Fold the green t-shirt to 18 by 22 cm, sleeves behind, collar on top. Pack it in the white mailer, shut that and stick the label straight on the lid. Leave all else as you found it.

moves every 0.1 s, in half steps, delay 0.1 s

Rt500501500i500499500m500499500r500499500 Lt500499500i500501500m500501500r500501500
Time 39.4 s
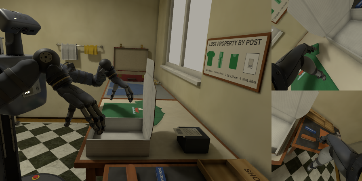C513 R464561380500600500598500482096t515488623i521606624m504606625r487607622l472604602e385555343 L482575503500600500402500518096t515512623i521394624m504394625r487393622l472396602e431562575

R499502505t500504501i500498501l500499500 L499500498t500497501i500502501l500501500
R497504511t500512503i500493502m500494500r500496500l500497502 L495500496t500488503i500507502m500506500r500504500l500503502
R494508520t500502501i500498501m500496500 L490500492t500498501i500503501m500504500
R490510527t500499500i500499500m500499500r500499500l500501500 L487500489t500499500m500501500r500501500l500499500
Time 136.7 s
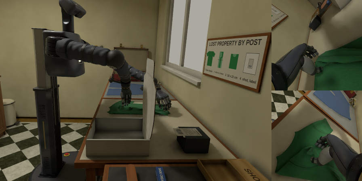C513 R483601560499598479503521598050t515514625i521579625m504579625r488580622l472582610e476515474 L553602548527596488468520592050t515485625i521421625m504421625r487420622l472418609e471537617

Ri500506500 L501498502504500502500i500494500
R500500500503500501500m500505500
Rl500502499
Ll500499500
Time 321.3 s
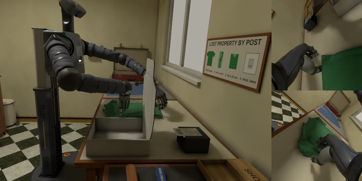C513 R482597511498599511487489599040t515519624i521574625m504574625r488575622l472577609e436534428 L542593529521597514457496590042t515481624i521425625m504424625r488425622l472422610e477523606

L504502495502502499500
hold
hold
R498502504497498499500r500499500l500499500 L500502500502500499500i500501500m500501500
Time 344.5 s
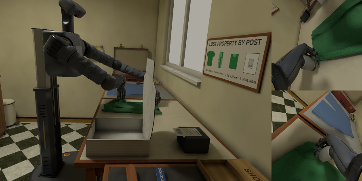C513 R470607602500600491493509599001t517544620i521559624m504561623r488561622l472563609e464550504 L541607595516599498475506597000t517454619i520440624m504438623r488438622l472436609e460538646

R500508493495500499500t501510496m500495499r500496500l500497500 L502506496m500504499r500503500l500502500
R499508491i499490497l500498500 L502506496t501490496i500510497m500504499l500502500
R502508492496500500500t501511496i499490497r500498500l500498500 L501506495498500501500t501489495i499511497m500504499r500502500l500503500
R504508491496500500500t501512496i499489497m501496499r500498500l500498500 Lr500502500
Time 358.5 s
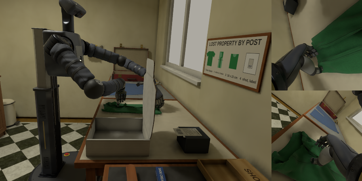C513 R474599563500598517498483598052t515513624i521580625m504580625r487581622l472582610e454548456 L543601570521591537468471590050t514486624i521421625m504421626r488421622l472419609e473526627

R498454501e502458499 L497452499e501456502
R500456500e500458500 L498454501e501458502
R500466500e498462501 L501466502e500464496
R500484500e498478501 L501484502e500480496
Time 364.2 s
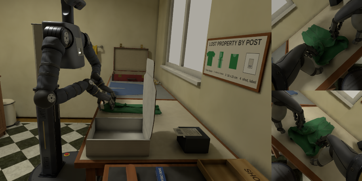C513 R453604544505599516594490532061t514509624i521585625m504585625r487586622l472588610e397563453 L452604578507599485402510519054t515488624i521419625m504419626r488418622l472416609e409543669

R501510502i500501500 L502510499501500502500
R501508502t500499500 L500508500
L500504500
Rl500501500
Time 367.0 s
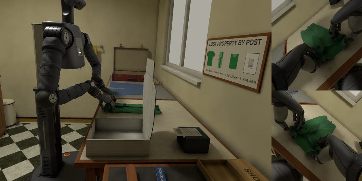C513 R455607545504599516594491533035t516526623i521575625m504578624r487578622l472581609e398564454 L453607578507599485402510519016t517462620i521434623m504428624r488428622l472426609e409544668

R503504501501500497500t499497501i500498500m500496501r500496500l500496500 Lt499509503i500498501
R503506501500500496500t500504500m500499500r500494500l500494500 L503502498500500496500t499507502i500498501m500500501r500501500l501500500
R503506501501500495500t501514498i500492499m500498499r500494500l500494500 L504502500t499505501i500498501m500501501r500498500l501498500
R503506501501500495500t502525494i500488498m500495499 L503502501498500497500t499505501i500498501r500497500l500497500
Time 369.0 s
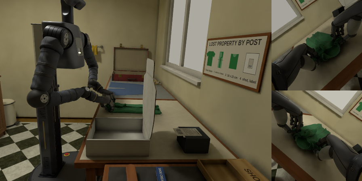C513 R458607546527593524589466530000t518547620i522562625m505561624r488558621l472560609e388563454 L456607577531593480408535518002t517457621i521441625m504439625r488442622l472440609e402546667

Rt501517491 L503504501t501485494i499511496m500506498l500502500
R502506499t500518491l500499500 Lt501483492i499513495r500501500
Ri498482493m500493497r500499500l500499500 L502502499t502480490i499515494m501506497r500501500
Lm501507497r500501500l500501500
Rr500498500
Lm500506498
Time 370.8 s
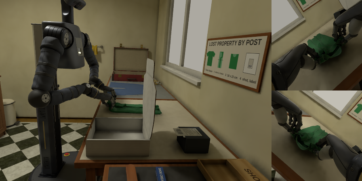C513 R460600546527593524589466530000t518546621i521562626m503559624r487554622l472557609e390563453 L458600578530593479408534518000t517456622i521441626m504442625r488446622l472444609e404543669

R519462500 L522462501498500504500
R524462502499500505500m500498500r500499500l501499500 L524464502499500505500
R531464500497500507500t500507497i500490497m500497499e547502504 L530466503500500507500
R533466501498500508500e552502506 L533466504500500507500
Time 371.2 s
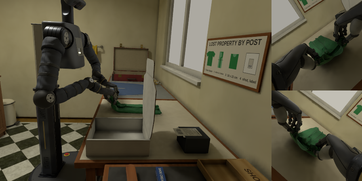C513 R465591546524594523590470531000t517544622i521560626m504558625r487554622l473556609e399563453 L464591579526594477406530517000t517457623i521441626m504442625r488448622l472446609e408539671

R535470500498500508500l500499500e552502508 L534468503501502509500
R538472501496500509500 L536472502500502512500
R536474502496500509500 L539474502500500512500e539482502
R536478502497500511500 L537478503499500510500e538480501
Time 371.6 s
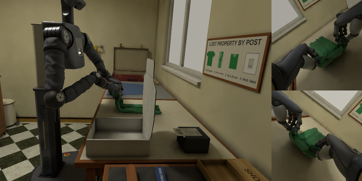C513 R472586546518596521592476531000t517544622i522560626m504557625r487553622l473555609e407564455 L471585579520595477405524518000t517457623i521441626m504442625r488448622l472446609e414537672

R538482501497500511500 L537484503499500510500
R540484501496500509500 L539486502500502512500
R542484500495500510500 L542486503500502512500
R542486500496502512500 L543486502500500512500
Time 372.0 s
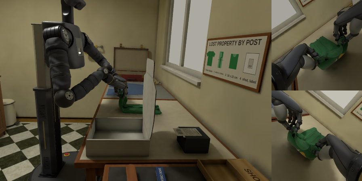C513 R480582546510598518593484532000t517544622i522560626m504557625r487553622l473555609e418563458 L479582579511597477403516519000t517457623i521441626m504442625r488448622l472446609e422533672

R545488501496502512500 L545488501498500513500
R545490501496502512500 L547488500498500513500
R545490501496502512500 L547488500499500514500
R546492498496502512500 L545492501499500514500
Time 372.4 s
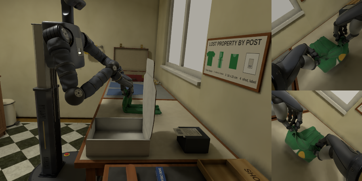C513 R489579546501599515595494531000t517544622i522559626m504557625r487553622l473555609e428561463 L488579580502597476402506519000t517457623i521442626m504442625r488448622l472446609e429531670

R545492501497502514500 L545494501498500513500
R545494501497502514500 L545496501498500513500
R543498502497502511500 L545496501498500513500
R542502500496502509500 L544500499498500513500e535488484
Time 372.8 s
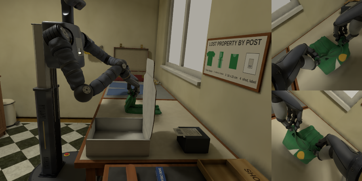C513 R499578546491599512595505530000t517543622i522559626m504557625r487553622l473555609e438558468 L498578580491597475402496519000t517457623i521442626m504442625r488448622l472446609e436529667

R541504499496504509500 L542502500498498513500
R541506499496504509500 L542506500500498512500
R542510500497502511500 L540512501500500512500
R542514500497502511500 L540514501497500511500
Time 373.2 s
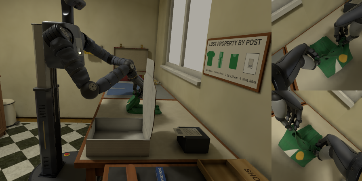C513 R508579546484598510595513527000t517543622i522559626m504557624r487553622l473555609e444555473 L507579580482595475403487518000t517457623i521442626m504442625r488448622l472446609e443527663

R540516501496502509500 L540516501497498511500
R539518500498504508500 L542518500500498512500
R539520500498504508500 L540522501500498512500
R535522500498502508500 L535522500499498510500
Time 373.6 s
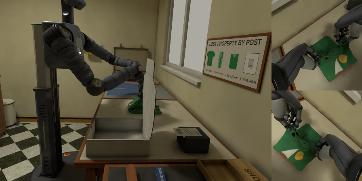C513 R517583546476597509595521525000t517543622i522559626m504557624r487553622l473555609e450552478 L516583580474593473404478518000t517457623i521442626m504442625r488448622l472446609e449528657

R531520500497502507500 L531520500500498507500
R523514500498502504500t500509497 L523516500499498505500
R514510501499502503500 L514510501
R507506500 L507504500501498502500
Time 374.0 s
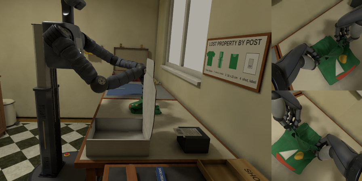C513 R523587546471596507594526523000t517543623i522559626m504557624r487553622l473555609e454549483 L522587580469591472405473517000t517457623i521442626m504442625r488448622l472446609e453529652

R502502499500500500500i499491497r500499500
L500500500500500500500
hold
Rm500498499
hold
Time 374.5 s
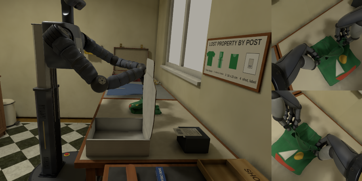C513 R523588546471595507594527523000t517543623i521559626m504557624r487553622l473555609e455549484 L522587580468591472405472516000t517457623i521442626m504442625r488448622l472446609e454529651

R503500501 L503502501
R505502501499500503500 L505504501499500503500
R510504501498500504500 L509506499499498505500
R513506502498502504500 L513506499500498507500
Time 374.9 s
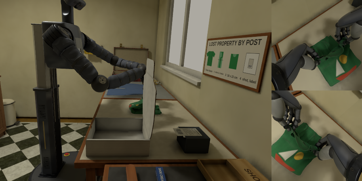C513 R524588546470595507593528523000t517543623i521559626m504557624r487552622l473555609e456548485 L523588580467590471406470516000t517457623i521442626m504442625r488448622l472446609e455530650

R515508502497502507500 L517510501500498507500
R517510501497502507500 L518510503500498507500
R517512501497502507500 L518512503501498509500
R518512499497502507500 L518512503501498509500
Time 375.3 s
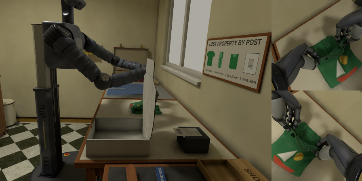C513 R527590546466594505592533521000t517543623i521559626m504557624r487552622l473555609e458546488 L527590580462588471407465515000t517457623i521442626m504442625r488448622l472446609e457530646

R517510501497500507500 L516512500501498509500
R516512500497500507500 L517514501501496509500
R516512500499502505500 L517514501500498507500
R516514500499502505500 L515514502500498507500
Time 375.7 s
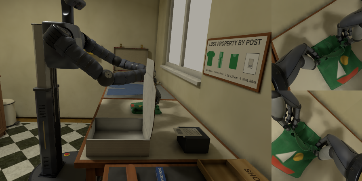C513 R531593546461592504590538520000t517543623i521559626m504557624r487552622l473555609e461542493 L530593580457585470410459513000t517457623i521442626m504442625r488448622l472446609e460530641

R515514502498502508500 L515514502501498509500
R514514501498502508500 L515516502501498509500
R514514501499500505500e518470522 L514516501501498509500
R513516499499500505500e519468524 L513516502501498509500
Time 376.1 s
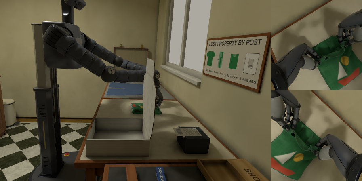C513 R534596546455589503588543518000t517543623i521559626m504557624r487552622l473555609e465537499 L533596581452582469413453512000t517457623i521442626m504442625r488448622l472446609e464530634

R512514500499502505500e519468528 L512514500500498507500
R509514499499502505500 L510514501501498506500
R507510500 L507510503500498504500
R506506499499500503500 L503506501499500503500
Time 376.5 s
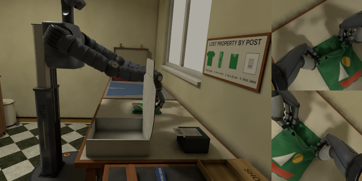C513 R536599546451587503586548517000t517543623i521559626m504557624r487552622l473555609e468530504 L536599581447579469415448510000t517458623i521442626m504442625r488448622l472446609e467529626

L503502501
L502500499
hold
hold
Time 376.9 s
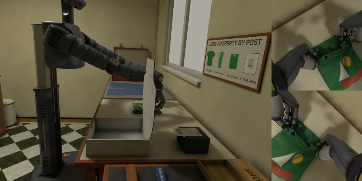C513 R537599546451587503586548517000t517543623i521559626m504557624r487552622l473555609e469527507 L536600581447579469416447511000t517458623i521442626m504442625r488448622l472446609e468529624

hold
hold
hold
R500500500
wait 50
R503500501501500497500t500508497i499492497r500501500 L503498501501500497500t500492497i500508497r500499500l500499500
R504500500501500495500t499500499i499496498m500501500r500504500l500504500e499508479 L504498500500500496500t499500500i500503499m500500499r500495500l500495500
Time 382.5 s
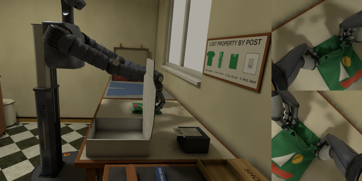C513 R537599546451587503586548517000t517543623i521559626m504557624r487552622l473555609e469527507 L536600581447579469416447511000t517458623i521442626m504442625r488448622l472446609e468529624

R506498499502500492500t499492501i500501499m500503501r500508500l500507500e500510472 L506498499499500494500t498507501i500499499m500498500r500492500l501494500
R506498499502500492500t499490502i500502500m500504501r500508500l500507500 L507498500500500493500t498510502i500497500m500496501r500492500l501493500
R505498501502500492500t499487501i500506500m500506500r500508500l500508500 L505498501500500493500t499513501i500493500m500494501r500492500l500493500
R504500500502500492500t499492500i500504500m500504500l500505500e501506478 L505500501499498494500t500507500i500496500m500496500r500496500
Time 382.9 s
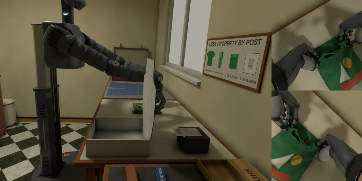C513 R538599546456590504589543517010t515535624i521560625m504560625r487561621l473562609e469530502 L538599581451581469413452511011t515465624i521440625m504439625r488439622l473438609e467529626

R505500501502500492500t500493500i500506500m500506500r500506500l500506500 L505500501499498494500t500506500i500494500m500494500r500494500l500493500
R504500500502500492500t500497500 L506498499500500493500t500502500i500497500m500497500r500497500l500496500
R504500500502502492500t500496500i500505500m500505500r500505500l500506500 L506498499499500491500t500505500i500494500m500495500r500494500l500494500
R504498500500502493500t500497500 L504498500498500492500i500497500r500497500
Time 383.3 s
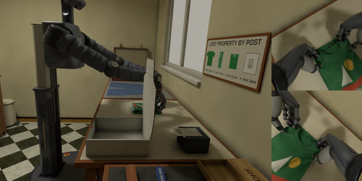C513 R540599546462592505591537518025t515527624i521567625m504567625r487567622l473569609e468532498 L539599581455584468411456510024t515472624i521434625m504434625r488433622l473431609e466530628

R505498501500500493500t500495500i500505500m500505500r500505500l500505500 L504498500499500494500t500506500i500495500m500495500r500495500l500494500
R505498501502498492500t500496500 L505498501500500493500l500497500
R505500501502500492500t500495500i500505500m500505500r500505500l500505500 L504498500500500493500t500505500i500495500m500495500r500495500l500495500
R505498501502500492500t500496500 L506498499499500494500l500497500
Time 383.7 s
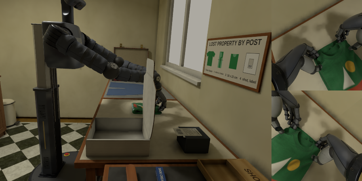C513 R541599547467594506593532518034t515523624i521572625m504572625r487572622l472574609e468533497 L541599581459585467409461511034t515478624i521429625m504429625r488428622l472426609e465530629

R505498501502500492500t500495500i500505500m500505500r500505500l500505500 L506498499499500494500t500505500i500495500m500495500r500495500l500495500
R504498500502500492500t500496500 L504498500498500492500
R505498501502500492500t500495500i500505500m500505500r500505500l500505500 L504498500499500491500t500505500i500495500m500495500r500495500l500495500
R504498502500500493500l500503500 L504498500500500493500t500504500
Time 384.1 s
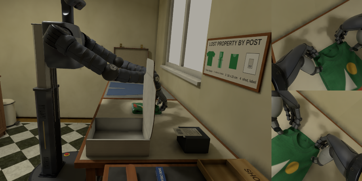C513 R542599547472596507595526518045t515517624i521577625m504577625r487578622l472580609e467534494 L542599581464587466407466511045t515483624i521423625m504423625r488423622l472421609e464531630

hold
R500500500502500499500
hold
hold
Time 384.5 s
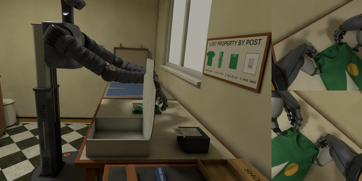C513 R543599547476597508596523519051t514514624i521580625m504580625r487581622l472582609e466535493 L543598581467588467406469511052t515487624i521420625m504420625r488420622l472417609e464531631

hold
R499490498499500498500 L499490503501500497500
R496480498501498497500 L496480505501502495500e497490525
R492470495501496495500 L490470506502504492500
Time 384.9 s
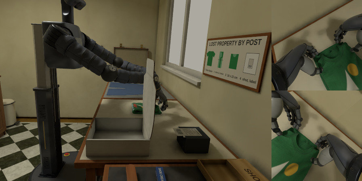C513 R543598547476597508596522519051t514514624i521580625m504580625r487581622l472582609e466535492 L543598581467588467405469511052t515487624i521420625m504420625r488420622l472417609e464531632

R485466495502494492500t501499500 L485464507503504489500r500499500
R478468495503492489500 L476468507504506484500
R467474496503492486500l500501500 L465474507506508480500i500499500m500499500l500499500
R454480497502492485500 L451480508506508480500
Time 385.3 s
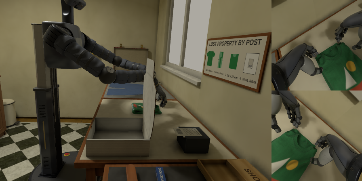C513 R541591546482598508596516523052t515513624i521580625m504580625r487581622l472583609e464537484 L540591583475592470403478514052t515487624i521420625m504420625r488419622l472417609e460529642

R444482496504492484500i500501500m500501500r500501500 L443482506508508479500t500501500
R439484495504490484500 L435488504508508479500
R436488494504490484500t500499500 L433490501508508479500r500499500
R439494495506492482500e461518447 L436494499506508480500
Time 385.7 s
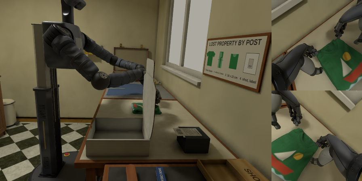C513 R530587545494599510596503529053t515513624i521581625m504581625r487581622l472583609e457543472 L528588584489597477402493519053t515487624i521419625m504419625r488419622l472416609e451530655

R442498497506492482500e460516454 L440496497506506480500
R445504498505492485500 L441502496505506481500
R446510500503492486500l500501500 L445510494504506479500i500499500m500499500l500499500
R447516501503492486500 L446516493502504480500
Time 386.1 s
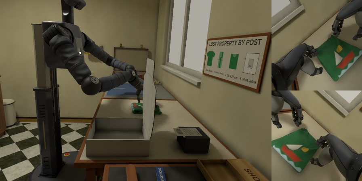C513 R517587545506599513593489535054t515512624i521581625m504581625r487582622l472583609e447547462 L515587584503598482403508524054t515488624i521419625m504419625r488418622l472416609e441532662

R448520503503492486500 L446520493503504482500e460518515
R452520506504494488500 L451522492504504484500
R461520505505496490500 L459522490503504486500
R470518504503496493500 L470518493501502490500
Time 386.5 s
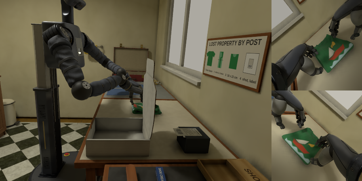C513 R506590546516597517589479540054t515512624i521581625m504581625r487582622l472584609e438553457 L504591583517597484406521527054t515488624i522418625m504418625r488418622l472415609e431536665

R480514502501498495500 L479512496500502493500
R491508501 L489506497
hold
R500500500
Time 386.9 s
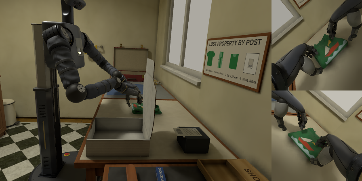C513 R502593546520596519588474541054t515512624i521581625m504581625r487582622l472584609e433555456 L500593582522596484408526528054t515488624i522418625m504418625r488418622l472415609e427539666

hold
hold
R500502500 L500504500
R500506500 L500508500500498500500
R500510500499500503500 L502512499499498503500
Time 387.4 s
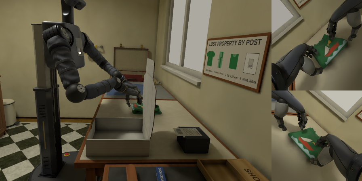C513 R502594546520596519588474541054t515512624i521581625m504581625r487582622l472584609e432555456 L500594581522596484408526528054t515488624i522418625m504418625r488418622l472415609e427540665

R502514499 L502514499
R501516497499502503500 L502516499502498503500
R499520498498502504500 L502518499
R500520500 L501520497501498502500
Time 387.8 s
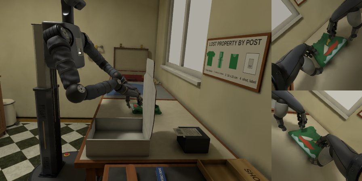C513 R502597546518597518588476540054t515512624i521581625m504581625r487582622l472584609e432556456 L500597581520597485407524527054t515488624i522418625m504418625r488418622l472415609e427541664

R500520500499500503500 L499520498499498503500
R500520500499500503500 L500520500499500503500
R500518500 L502520499501500502500
R500518500499500503500 L501518497501500502500
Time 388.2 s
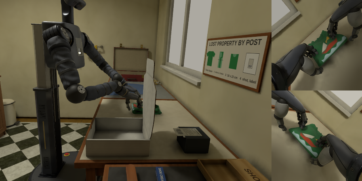C513 R502601546516597517589478540054t515512624i521581625m504581625r487582622l472584609e432556458 L500601581519597485406522526054t515488624i522418625m504418625r488418622l472415609e427542663

R500516500e504498502 L499514498501500502500
R500512500e504498502 L500512500
R500508500 L500508500
hold
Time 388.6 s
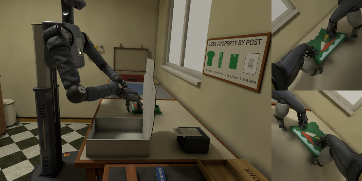C513 R502604546515597517589479540054t515512624i521581625m504581625r487582622l472584609e432557458 L500605581518597486406521527054t515488624i522418625m504418625r488418622l472415609e427544661

L500500500
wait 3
L500500500
R502502499 L500502500
R502504499
R501506502
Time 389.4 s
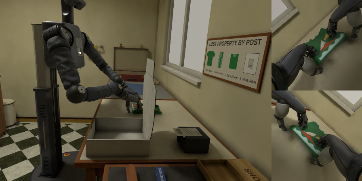C513 R502605546515597517589479540054t515512624i521581625m504581625r487582622l472584609e432557458 L500605581518597486406521527055t515488624i522418625m504418625r488418622l472415609e427544661

R501506502 L500502500
R500506500
R500508500
R500506500 L502504499
hold
Rt501499501 Lt501501500
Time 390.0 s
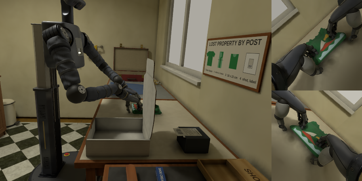C513 R502606546515597517589479540054t515512624i521581625m504581625r487582622l472584609e432557459 L500605581518597486406521527055t514488624i522418625m504418625r488418622l472415609e427544661

hold
Lm500501500
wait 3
Lt502501501
hold
hold
L500504500
Rt501502500i500498500m500499500r500494500l500493500 Lt501498500i499502500m500501500r500506500l500507500
R503508501t501509499i500495500m500498500 L502504499t501488499i499506500m500503500
Rt501518497i500491499m500495499 L504504500t501480497i499511499m500506499
